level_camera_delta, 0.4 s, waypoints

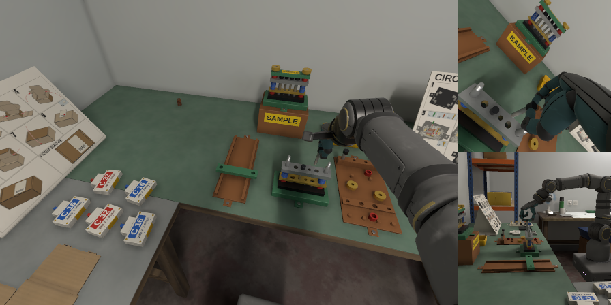R 240 390 415, 1 100 4, 24 -5 97, 3, tips 15 27 90, 15 48 92, 5 37 53. Base. Camera 1346, 0 69 73, 100 0 0

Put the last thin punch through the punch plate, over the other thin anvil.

R486509494500500500497t501505498i501495498m500500500 B500500500
